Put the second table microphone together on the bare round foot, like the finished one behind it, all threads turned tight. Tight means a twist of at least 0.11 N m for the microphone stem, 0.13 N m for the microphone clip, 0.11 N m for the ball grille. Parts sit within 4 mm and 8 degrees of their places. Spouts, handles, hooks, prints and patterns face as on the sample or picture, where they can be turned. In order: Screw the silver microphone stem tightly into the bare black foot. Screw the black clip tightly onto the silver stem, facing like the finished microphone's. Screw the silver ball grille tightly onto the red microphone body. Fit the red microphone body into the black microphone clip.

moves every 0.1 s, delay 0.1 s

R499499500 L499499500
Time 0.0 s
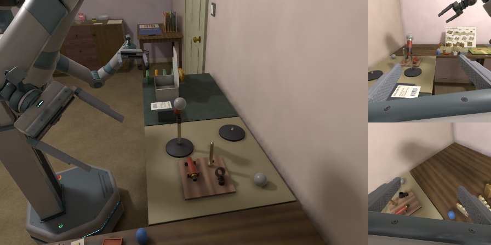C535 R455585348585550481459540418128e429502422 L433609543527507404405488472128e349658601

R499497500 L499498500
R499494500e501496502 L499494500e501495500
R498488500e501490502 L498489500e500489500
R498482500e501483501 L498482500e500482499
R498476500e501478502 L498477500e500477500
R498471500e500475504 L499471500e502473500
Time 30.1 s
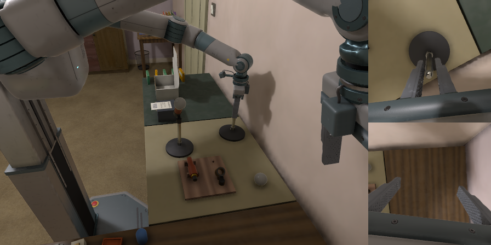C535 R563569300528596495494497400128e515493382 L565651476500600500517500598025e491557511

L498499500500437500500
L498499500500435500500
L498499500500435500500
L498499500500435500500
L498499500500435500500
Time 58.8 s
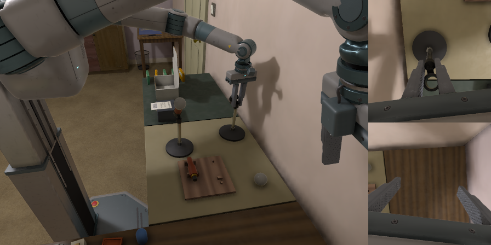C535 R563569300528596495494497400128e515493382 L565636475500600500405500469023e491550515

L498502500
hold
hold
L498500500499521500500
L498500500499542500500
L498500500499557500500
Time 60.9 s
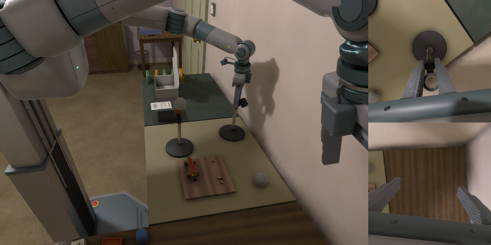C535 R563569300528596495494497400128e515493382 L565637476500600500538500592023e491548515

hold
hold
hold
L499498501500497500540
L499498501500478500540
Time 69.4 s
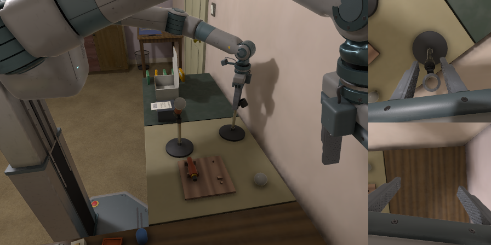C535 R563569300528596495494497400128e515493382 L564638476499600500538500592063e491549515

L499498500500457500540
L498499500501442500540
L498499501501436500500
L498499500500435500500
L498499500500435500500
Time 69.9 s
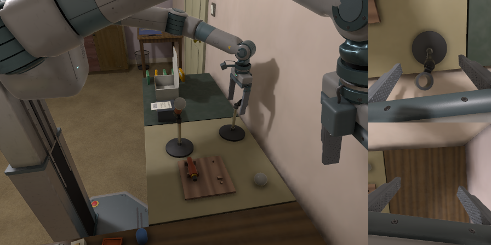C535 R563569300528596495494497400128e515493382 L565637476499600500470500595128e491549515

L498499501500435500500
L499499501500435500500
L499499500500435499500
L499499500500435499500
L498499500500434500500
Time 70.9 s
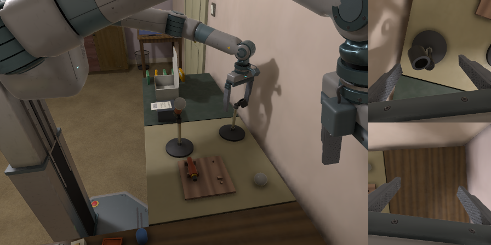C535 R563569300528596495494497400128e515493382 L565638476500600500424500435128e490552515

L498499500500435500500e501501496
L498499501500434500500
L498499501500434500500
L499499501500435500500
L499499500501435500500
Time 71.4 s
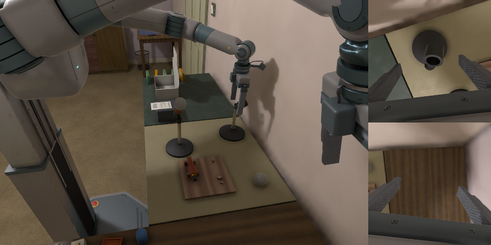C535 R563569300528596495494497400128e515493382 L565638476500600500512500401128e490552515

L498499500501435500500
L498499500501435500500
L498499500500435499500
L499498500500434499500
L499499501500434500500
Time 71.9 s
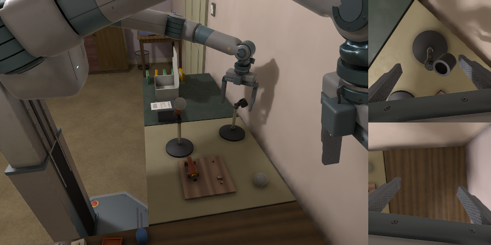C535 R563569300528596495494497400128e515493382 L565638476500600500589500455128e490554515

L499499501500435500500
L498499500500435500460
L498499500500435500460
L498499500500438500460
L498499500500456500476
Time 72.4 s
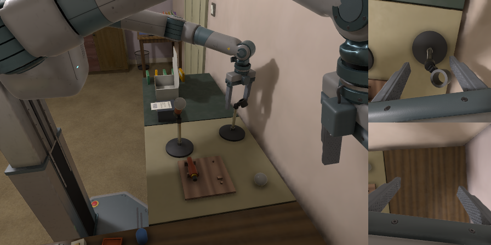C535 R563569300528596495494497400128e515493382 L565638476500600500587500550076e489556515

hold
hold
L499498500500499500460
L499498500500500500460
L499499500500500500466
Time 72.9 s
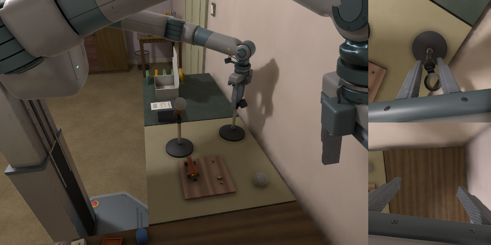C535 R563569300528596495494497400128e515493382 L565638476500600500569500572024e489557514

hold
L498499500500504500500
L499499501500522500500
L499499501500543500500
L499499501500558500500
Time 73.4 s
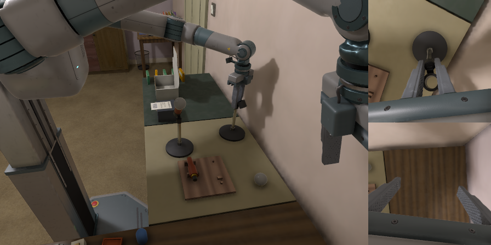C535 R563569300528596495494497400128e515493382 L565638476499600500579500562023e489557514

L499499500500563499500
L499499500500565500500
L499499500500565500500
L499499500500565500500
L499499500499565500500
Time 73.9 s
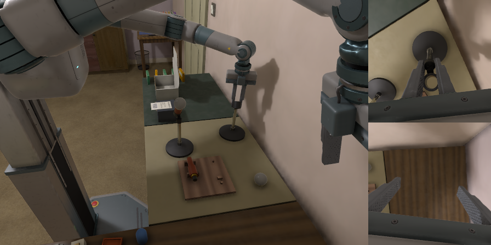C535 R563569300528596495494497400128e515493382 L565638476500600501596500472023e490555514

L499499500499566500500
L499499500500566500500
L499499500500566500500
L499499499500565500500
L499499499500565500500
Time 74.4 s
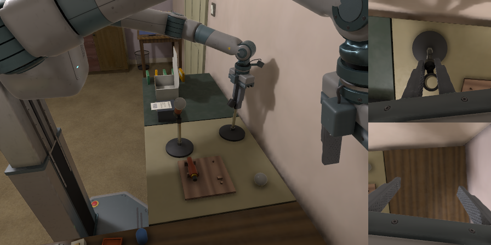C535 R563569300528596495494497400128e515493382 L565638476500600500529500404023e490553514

L498499499500565500500
L498499499499566500500
L498499500499566500500
L498499500500566500500
L498499500500565500500
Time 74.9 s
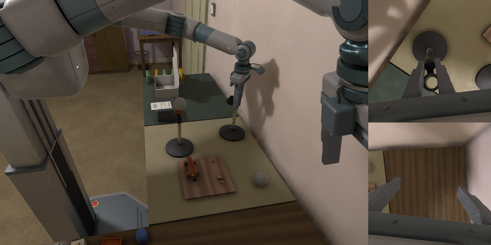C535 R563569300528596495494497400128e515493382 L565638475500600500437500423023e491552515

L498499500500565500500
L498499500500565500500
L498499500500566500500
L498499500500566500500
L498499500500566500500
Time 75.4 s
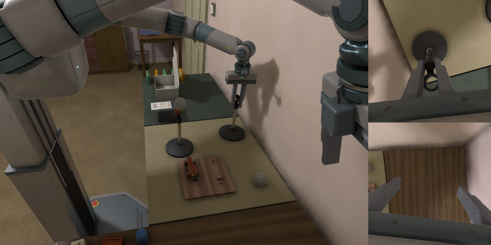C535 R563569300528596495494497400128e515493382 L565638475500600500401500510023e491551515

L498499500500565500500
L498499500500565500500
L498499501500566500500
L498499501500566500500
L498499501500566500500
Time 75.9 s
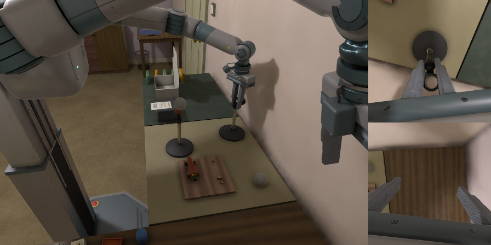C535 R563569300528596495494497400128e515493382 L565638475500600500454500589023e491550515

L498499501500565500500
L498499501500562500500
L498499501500544500500
hold
hold
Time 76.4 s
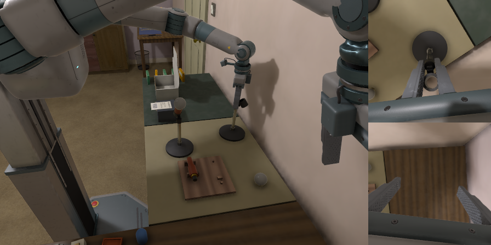C535 R563569300528596495494497400128e515493382 L565638476500600500536500593023e491549515

hold
hold
L499499500500500500525
hold
hold
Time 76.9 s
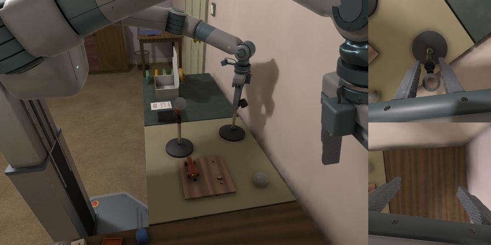C535 R563569300528596495494497400128e515493382 L565638476500600500539500592048e491549515

hold
L498499500500496500540
L498499500500478500540
L498498500500457500540
L499498501500443500540
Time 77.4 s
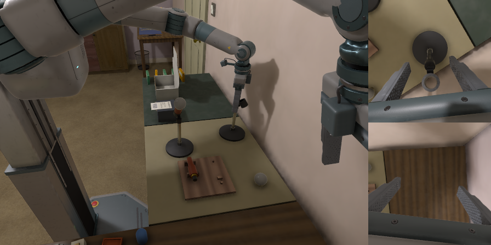C535 R563569300528596495494497400128e515493382 L564638475500600500525500597088e491549515

L499499501500437500500
L498499501500435500500
L498499500500434500500
L498499500500435500500
L498499500500435500500
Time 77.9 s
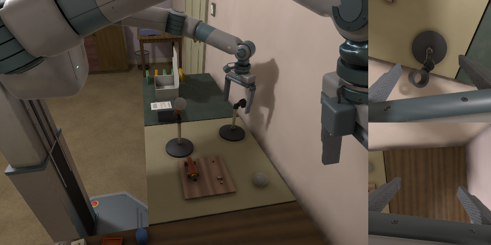C535 R563569300528596495494497400128e515493382 L565638476500600500436500577128e491550515

L498499500500435500500
L499499500500435500500
L499499500500435500500
L499499500500435500500
L498499500500434500500
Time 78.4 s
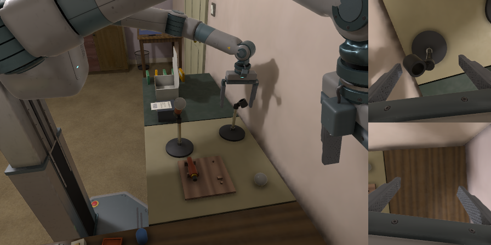C535 R563569300528596495494497400128e515493382 L565638476500600500401500489128e491551515

L498499500500434500500
L499499501500435500500
L499499501500435500500
L499499501500435500500
L498499500500435500500
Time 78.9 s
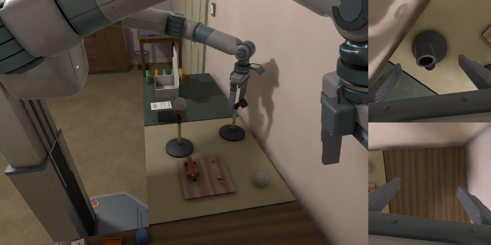C535 R563569300528596495494497400128e515493382 L565638476500600500454499411128e490552515

L498499500501435500500
L498499500501435500500
L498499500500434500500
L499499500500434500500e500502496
L499498501500435500500
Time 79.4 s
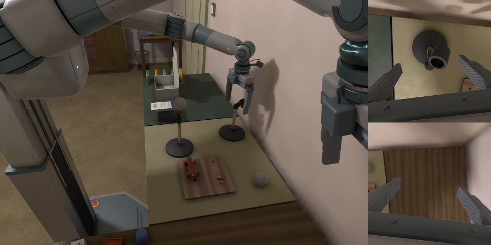C535 R563569300528596495494497400128e515493382 L565638476500600500549500413128e490554515

L499498500500435500500
L499498500500435500500
L498499500500435500500
L498499501501435500500
L498499501501435500460
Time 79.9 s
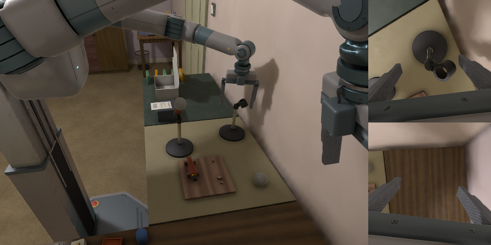C535 R563569300528596495494497400128e515493382 L565638476500600500600500493128e490555515

L498499500500434500460
L498500500500438500460
L498499500500456500472
hold
hold
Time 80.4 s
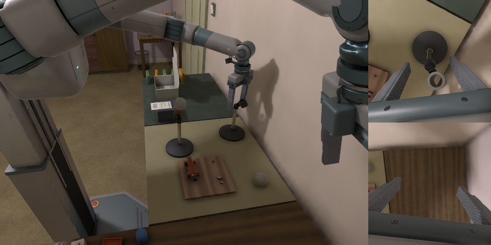C535 R563569300528596495494497400128e515493382 L565638476500600500571500570088e489557515

L499499500500499500460
L499499500500500500460
L499499500500500500460
L498499500500500500473
L499499500500504500500
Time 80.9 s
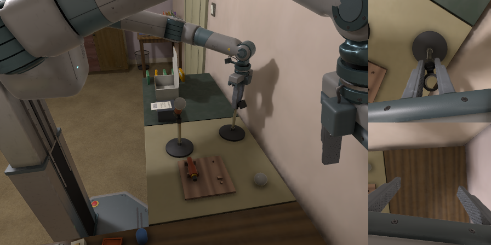C535 R563569300528596495494497400128e515493382 L565638476500600500569500572023e489557514

L499499500500522500500
L499499501500543500500
L499499501500558500500
L499499501500563500500
L499499500500565500500
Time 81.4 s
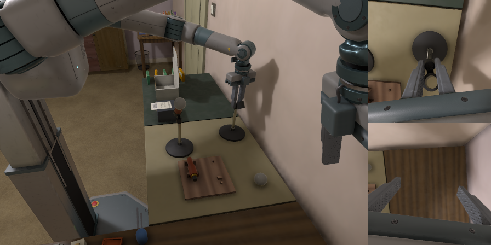C535 R563569300528596495494497400128e515493382 L565638476500600500595500530023e490556514

L499499500500565500500
L499499500500565500500
L499499500500565500500
L499499500499566500500
L499499500499566500500
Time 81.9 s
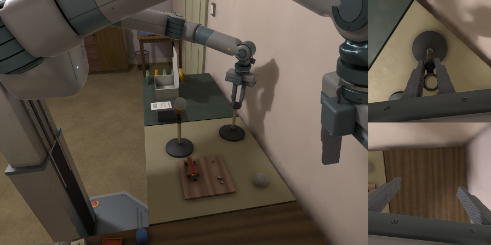C535 R563569300528596495494497400128e515493382 L565638476500600501578500437023e490554514

L499499500500566500500
L499499499500565500500
L499499499500565500500
L498499499499565500500
L498499499499566500500
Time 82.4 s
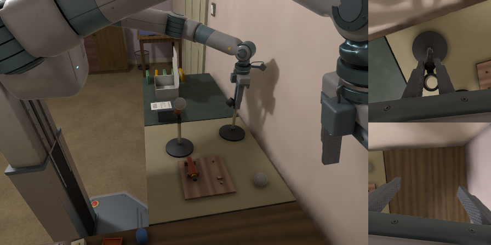C535 R563569300528596495494497400128e515493382 L565638475500600500491500400023e491553514

L498499500500566500500
L498499499500566500500
L498499500500565500500
L498499500500565500500
L498499500500565500500
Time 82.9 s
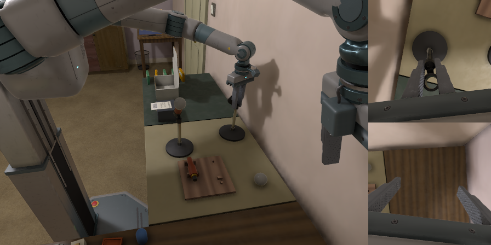C535 R563569300528596495494497400128e515493382 L565638475500600500412500453023e491551515

L498499500500566500500
L498499500500566500500
L498499500500566500500
L498499501500565500500
L498499501500565500500
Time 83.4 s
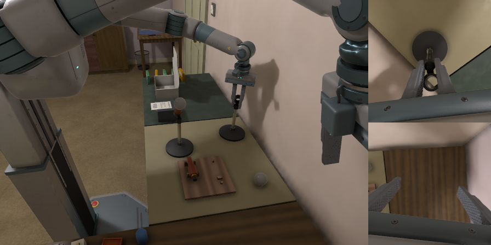C535 R563569300528596495494497400128e515493382 L565638475500600500412500548023e491550515

L498499501500565500500
L498499501500566500500
L498499501500566500500
L498499501500566500500
L499499501500562500500
